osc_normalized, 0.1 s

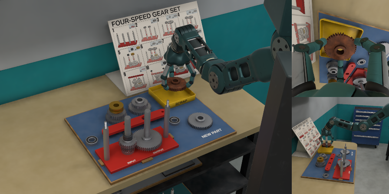R 618 232 81, -1 0 -100, -96 -26 1, 80, tips 0 -49 152, 42 24 152, -42 24 152. Base. Camera -778 336 989, 82 0 -58, 2 -100 2

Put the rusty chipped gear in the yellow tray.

[0.006, 0.001, -0.006, 0.000, 0.000, 0.000, 0.11, 0.000, 0.000, 0.000, 0.000, 0.000, 0.000, 0.000, 0.000, 0.000, 0.000, 0.000, 0.000]
